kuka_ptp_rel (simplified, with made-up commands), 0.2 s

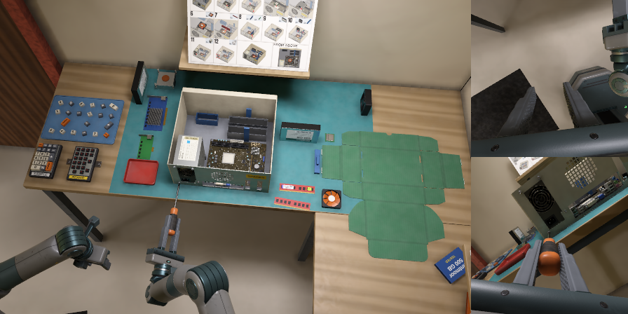R joints 113 -22 -141 101 -148 97 13, 699 121 871, 100 -2 2, 0 -73 -69, 29. L joints 112 57 -85 114 -69 106 -126, 499 318 962, 0 0 -100, -12 -99 0, 50. Torso joints 505. Base. Camera 206 -177 2401, 45 6 -89, 11 -99 -1

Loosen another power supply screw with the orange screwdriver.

R: PTP_REL {A1 0.29, A2 0.48, A3 0.07, A4 0.69, A5 -0.98, A6 -0.46, A7 -20.82}
R: GRIP(20.2)
L: PTP_REL {A1 0.06, A2 -0.02, A3 0.02, A4 -0.05, A5 0.05, A6 0.06, A7 -0.01}
